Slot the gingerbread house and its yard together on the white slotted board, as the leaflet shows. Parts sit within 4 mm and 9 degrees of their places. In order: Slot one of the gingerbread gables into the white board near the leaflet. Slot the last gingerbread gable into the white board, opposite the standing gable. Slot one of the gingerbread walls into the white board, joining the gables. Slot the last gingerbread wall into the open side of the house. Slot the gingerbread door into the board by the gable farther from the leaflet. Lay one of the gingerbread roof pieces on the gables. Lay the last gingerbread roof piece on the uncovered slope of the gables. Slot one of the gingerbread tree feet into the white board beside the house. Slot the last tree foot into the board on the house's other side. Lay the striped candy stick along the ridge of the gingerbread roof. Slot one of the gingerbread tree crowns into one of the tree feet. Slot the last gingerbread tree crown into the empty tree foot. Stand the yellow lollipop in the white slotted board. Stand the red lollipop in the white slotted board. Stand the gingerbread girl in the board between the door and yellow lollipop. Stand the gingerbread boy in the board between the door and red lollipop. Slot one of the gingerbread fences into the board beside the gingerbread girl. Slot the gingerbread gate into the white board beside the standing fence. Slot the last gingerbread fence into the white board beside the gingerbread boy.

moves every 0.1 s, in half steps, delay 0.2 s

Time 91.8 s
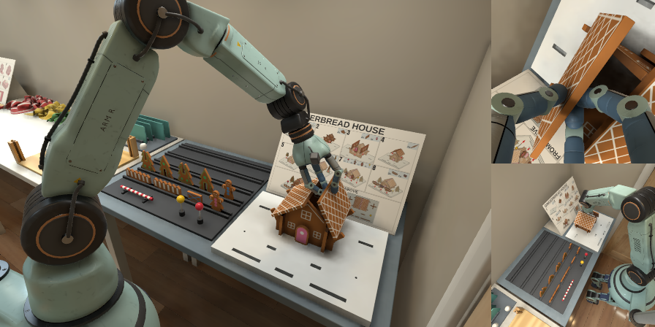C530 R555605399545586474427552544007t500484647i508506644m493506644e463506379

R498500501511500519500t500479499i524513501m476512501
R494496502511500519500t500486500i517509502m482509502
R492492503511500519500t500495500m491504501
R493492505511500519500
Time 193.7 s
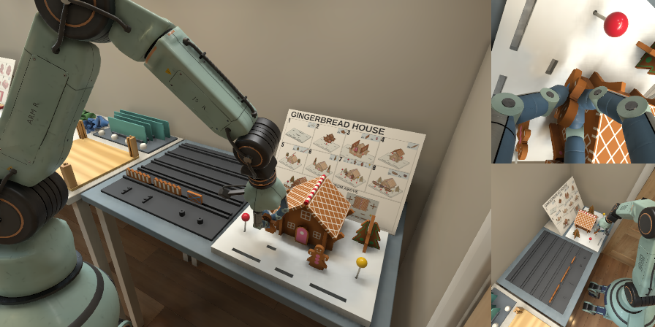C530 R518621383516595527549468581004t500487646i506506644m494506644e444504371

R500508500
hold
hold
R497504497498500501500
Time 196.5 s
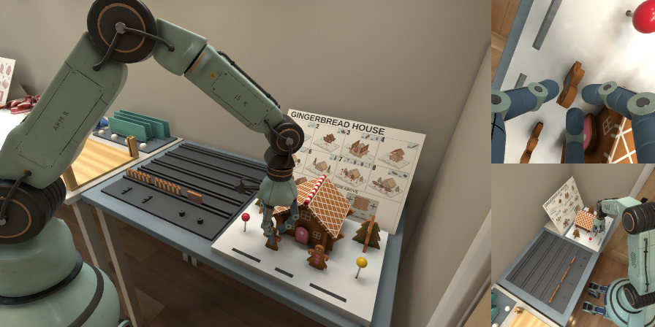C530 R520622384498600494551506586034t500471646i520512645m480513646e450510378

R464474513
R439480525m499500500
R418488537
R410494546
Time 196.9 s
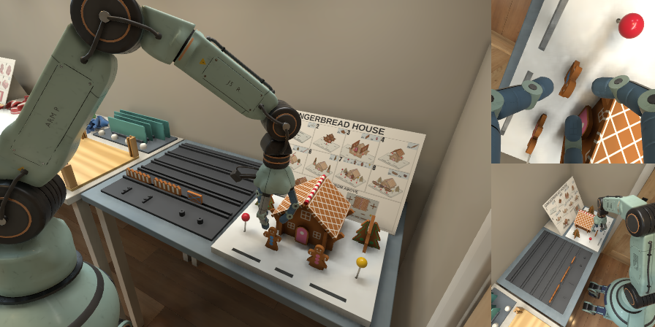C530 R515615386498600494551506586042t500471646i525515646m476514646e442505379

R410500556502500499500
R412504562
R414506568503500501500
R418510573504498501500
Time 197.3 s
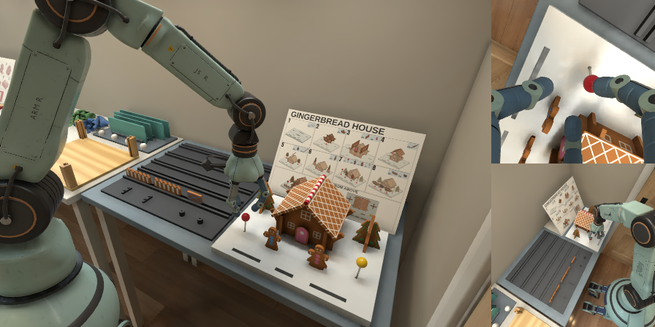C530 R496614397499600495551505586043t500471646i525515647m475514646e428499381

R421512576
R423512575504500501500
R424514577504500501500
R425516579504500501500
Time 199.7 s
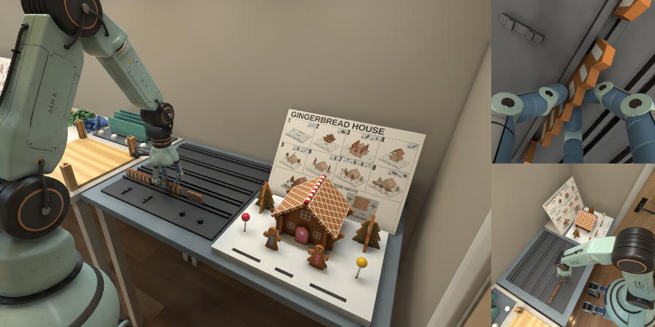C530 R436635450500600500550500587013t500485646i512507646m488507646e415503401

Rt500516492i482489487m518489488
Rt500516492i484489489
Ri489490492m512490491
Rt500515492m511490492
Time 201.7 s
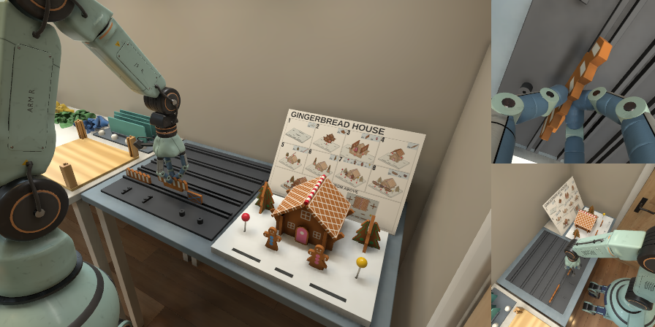C530 R448619434500600501550499586003t500487646i505505643m494505643e411495384

R576496417505500496500
R577502419504500494500
R579504420506500493500
R579506424506502493500
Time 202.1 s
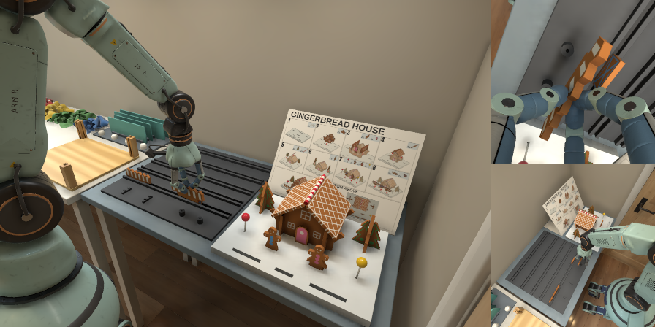C530 R464618416503600506550494586003t500487646i505505643m494505643e412494378

R581508424506502493500
R583510425506500493500
R586510426506500493500
R585510429509500495500
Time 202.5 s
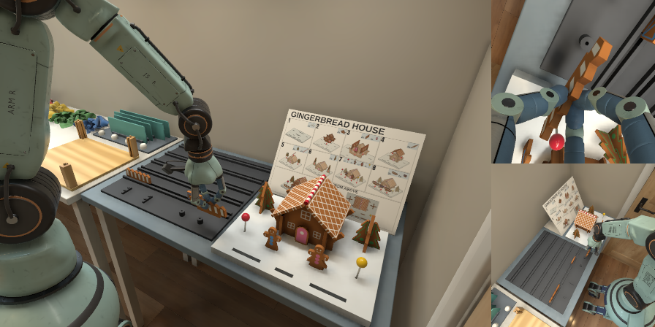C530 R482619400506599512550486585003t500487646i505505643m494505643e419495377

R586510428509500495500
R587510430508500493500
R588510432506502493500
R588510432506502493500
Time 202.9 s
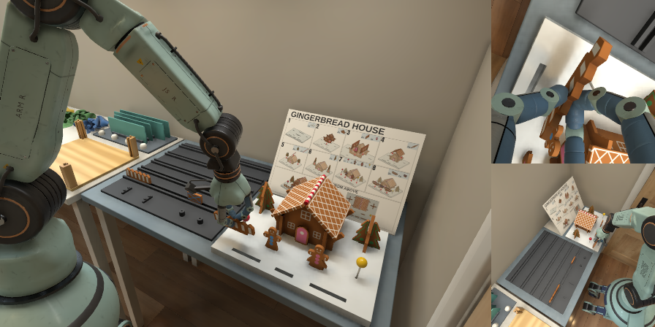C530 R500621385510598519549479584003t500487646i505505643m494505643e432499374

R590510433506500493500
R588510433506500493500
R587510436507502495500
R591510435507502495500
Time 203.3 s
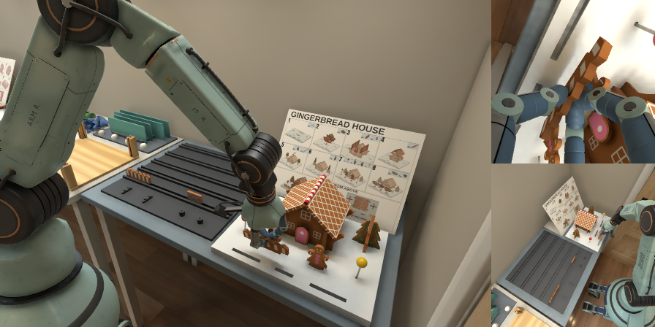C530 R519623371513596524549473583003t500487646i505505643m494505643e446505367

R591512435
R587512436501500496500
R576514446
R563516456
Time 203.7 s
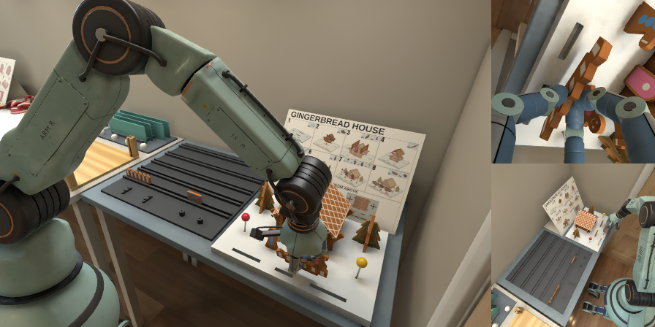C530 R539625357515595527549469582003t500487646i505505643m494505643e460515358

R536510476
R512504491
hold
hold
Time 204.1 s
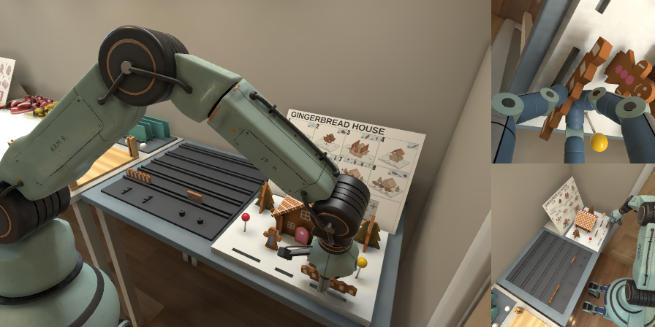C530 R547627350516595527548469582003t500487646i505505643m494505643e466522354

R504510499
R506520498
R504516499
R502506499
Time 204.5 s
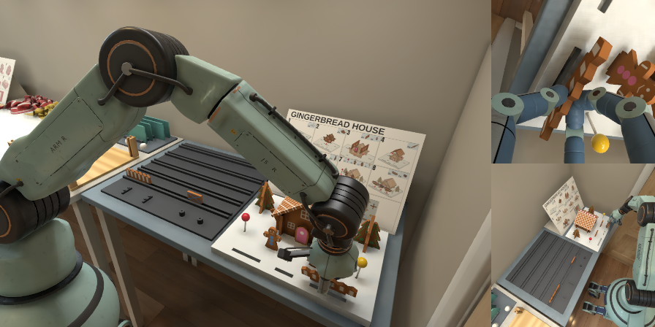C530 R548629350516595527548469582003t500487646i505505643m494505643e467523354

hold
hold
R500500494498500501500
R500500489497498503500
R498502490
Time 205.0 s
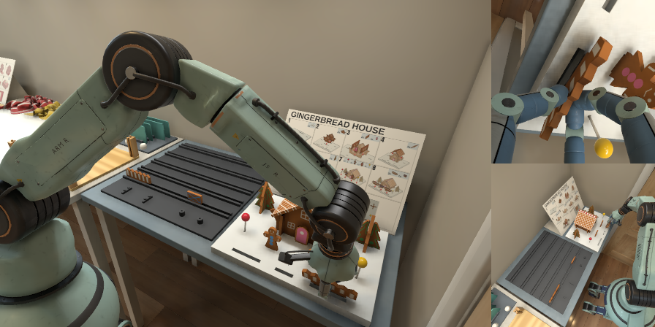C530 R548630350516595526548469582003t500487646i505505643m494505643e468523353

R497504492498500501500
R495506493498500501500
R497504497494500502500
R501506504486500509500
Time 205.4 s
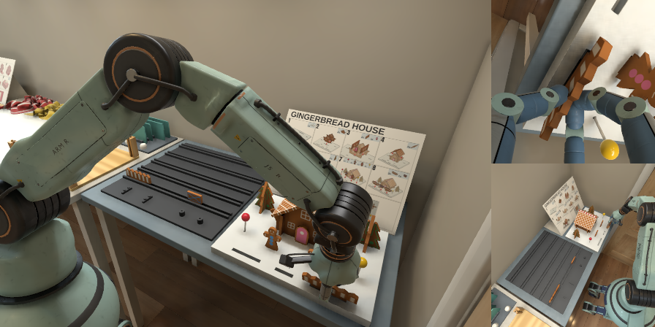C530 R547631348515596525548471583003t500487646i505505643m494505643e468524353

R506508511478500515500
R509508514472500517500
R510510516470500517500
R509510514471500515500
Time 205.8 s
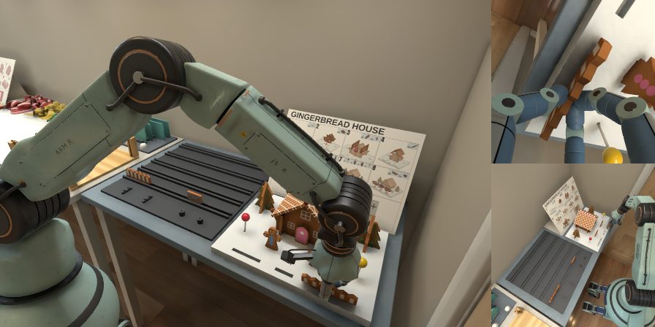C530 R548632349508599514550484585003t500487646i505506643m494506643e470526357

R508506510477500513500
R504502505488500507500
hold
hold
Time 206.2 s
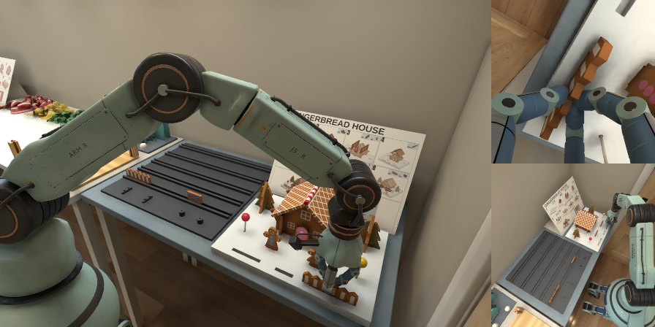C530 R549633351497600495550505586003t500487646i505505643m494505643e474532362

R503500501t500508496i494495496m507495496
Rt500499500i499500500m501500500
R500498500t500498500i502501500m498501500
R500494500t500496500i503502500m496502500
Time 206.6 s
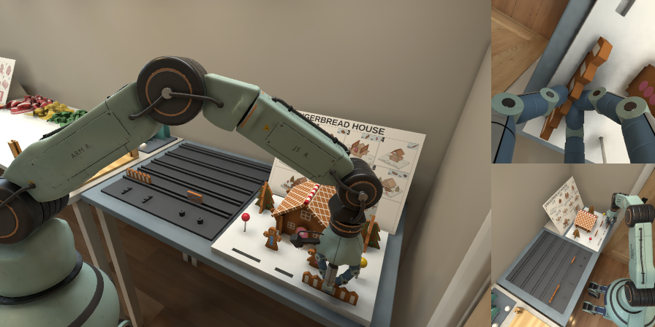C530 R549633351497600495550506586004t500486646i505505643m494505643e474532362

R500482500t500490500i511506501m490505501
R500468500t500485500i516508502m485507502
R495464504t500489500i515507502m486507502
R484466510i511504502m490505502
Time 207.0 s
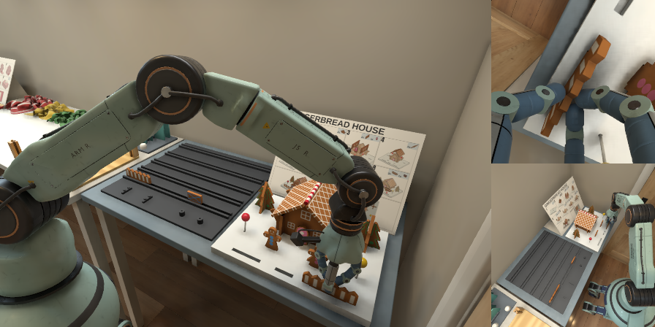C530 R549631351497600495550506586018t500479646i511509644m488509644e473530362

R462466525
R439466542m497501501
R422468554
R417472558
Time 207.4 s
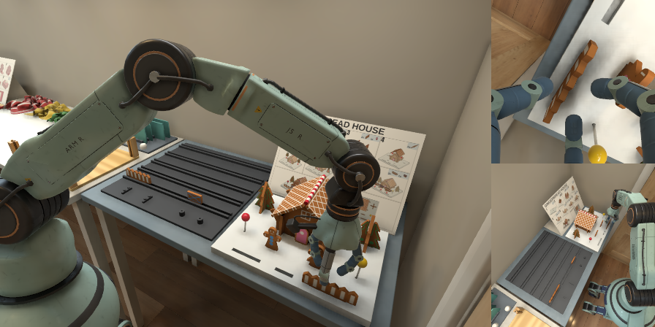C530 R544623355497600495550506586041t500470646i524514646m476515646e465521366

R415478563
R413482566503500501500
R416486567
R417490569503500501500
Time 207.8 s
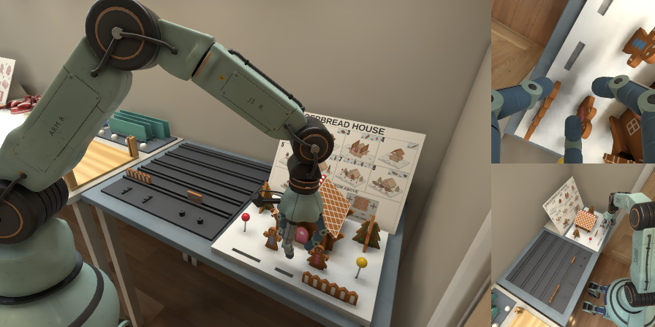C530 R525618368498600495550505586042t500470646i525514647m475515646e450509372

R419494570502500499500
R420498572504500499500
R419502576
R424506577503500501500
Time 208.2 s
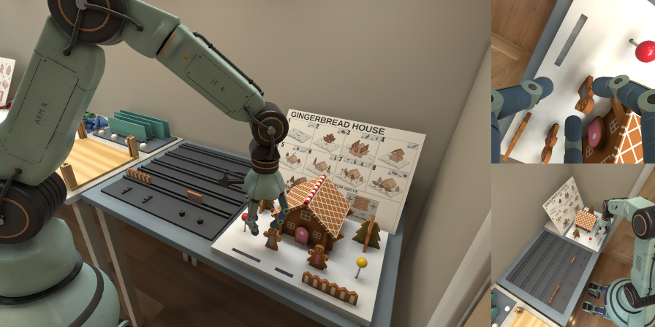C530 R507616383499600496550504586042t500470646i525514647m475515646e436502377

R427510580504500501500
R429514579
R430516581
R432520582502500499500
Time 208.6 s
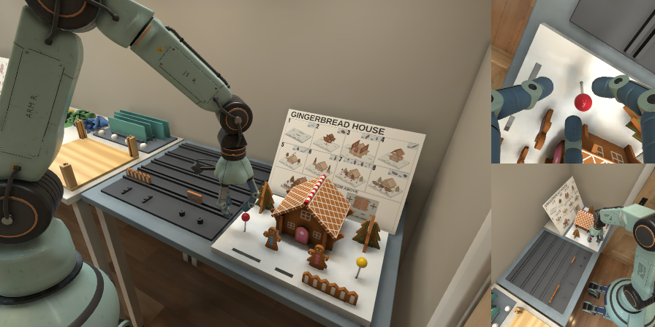C530 R491617400500600499550501586042t500470646i525514647m475515646e427498381

R433522584
R435526584504500501500
R436528581
R439528578
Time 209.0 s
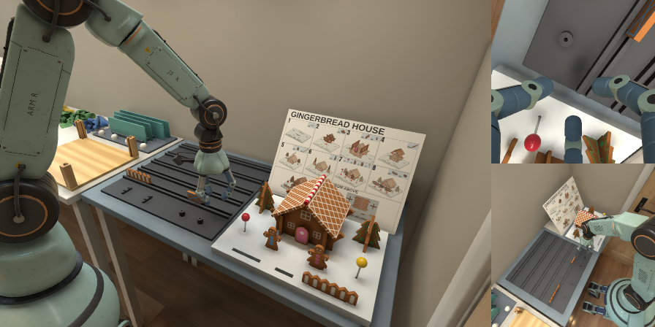C530 R476622418501600499550501586042t500470646i525514647m475515646e422499386

R451524563
R463518544
R481510524
hold
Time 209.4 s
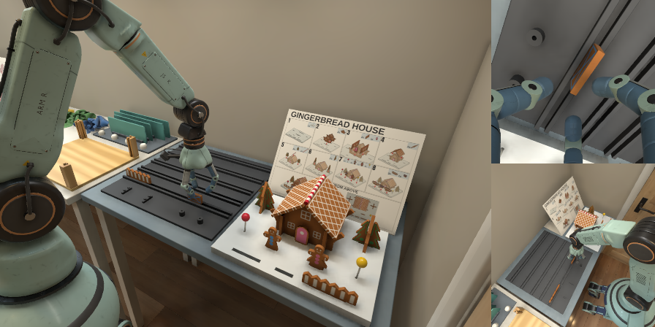C530 R463627433500600500551500586042t500470646i525514647m475515646e421501392

hold
R500500500
R500502500t500505500i495497500m505497500
R500514500t500511500i490494500m510494500
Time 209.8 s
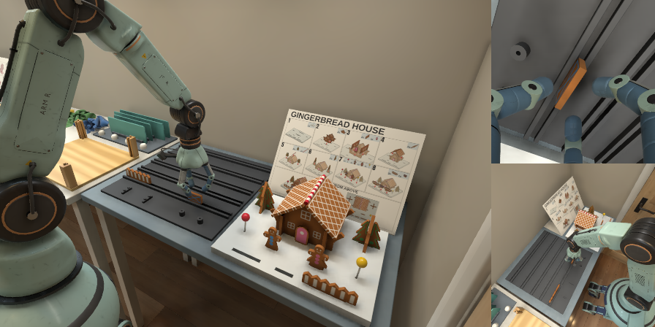C530 R462628435500600500550500586042t500470646i525514647m475515646e421501392

R500528500t500511500i490494500m510494500
R500534500500498500500t500511500i489494500m511494500
R500530500t500504500i498499499m502498499
R500518500t500505498i493496497m507496497
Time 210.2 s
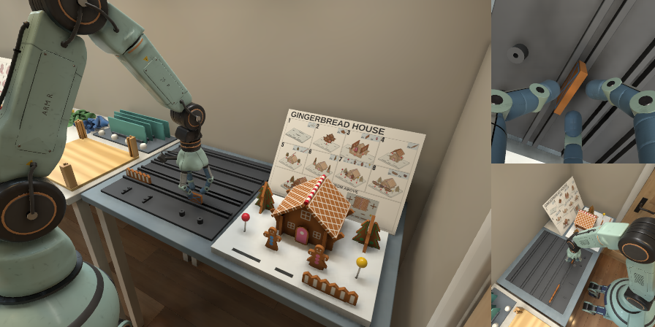C530 R462632435500600500550500586022t500481646i516509647m483510647e424503395

Rt500504500i496498500m504498500
Ri497498501m503498501
Rt500499501i501500501m498501501
Rt500505497i494496495m506496495
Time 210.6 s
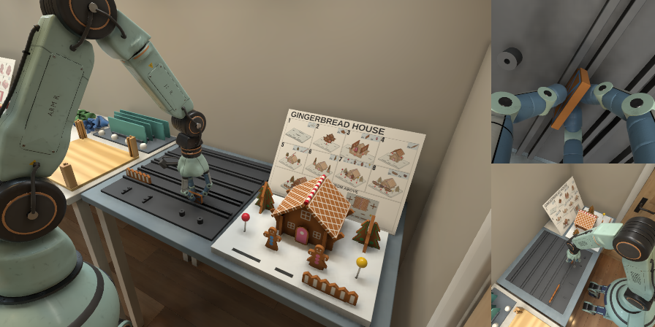C530 R462635435500600500550500587011t500485646i511507646m489507646e425504396

Rt500511493i487491490m513491490
Rt500515491i483489487m517489487
Ri487490491m513490491
Rt500515492
